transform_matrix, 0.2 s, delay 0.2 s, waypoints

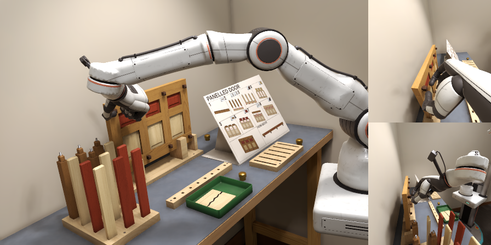R 808 97 289, 64 -28 -71, -38 -93 2, 9, tips 24 45 155, 25 88 157, 9 62 96, -15 59 84, -31 57 76. Base. Camera 99 1050 610, 42 -85 -30, -91 -41 -11
matrix: 0.668 -0.376 0.642 0.808 -0.253 -0.926 -0.279 0.097 0.700 0.024 -0.714 0.289; gripper: 0.009; thumb: 0.024 0.045 0.155; index: 0.025 0.088 0.157; middle: 0.009 0.062 0.096; ring: -0.015 0.059 0.084; little: -0.031 0.057 0.076
base: 0.000 0.000 0.000

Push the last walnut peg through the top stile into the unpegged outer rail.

matrix: 0.670 -0.378 0.639 0.794 -0.255 -0.926 -0.280 0.080 0.698 0.024 -0.716 0.289; thumb: 0.024 0.044 0.155; middle: 0.009 0.061 0.104; ring: -0.014 0.057 0.092; little: -0.031 0.056 0.082
base: 0.000 0.001 0.000
